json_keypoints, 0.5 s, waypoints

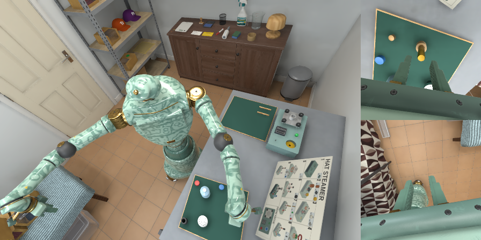R 460 -645 235, 0 0 -100, -57 -82 0, 32. L 659 253 130, 0 1 -100, 89 -45 -1, 37. Base. Camera 721 163 1072, -58 -5 -81, 18 96 -19
{"right": {"points": [460.0, -644.2, 354.9, 475.2, -623.6, 234.9, 445.6, -666.1, 235.0]}, "left": {"points": [659.6, 252.1, 249.8, 684.6, 239.9, 129.6, 633.4, 265.6, 130.0]}, "base": [0.0, 0.0, 0.000]}

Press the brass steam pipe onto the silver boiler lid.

{"right": {"points": [460.1, -643.9, 355.0, 475.3, -623.2, 235.0, 445.7, -665.7, 235.1]}, "left": {"points": [659.8, 254.3, 206.3, 684.0, 241.5, 86.5, 636.4, 265.5, 86.2]}, "base": [0.1, -0.1, 0.000]}
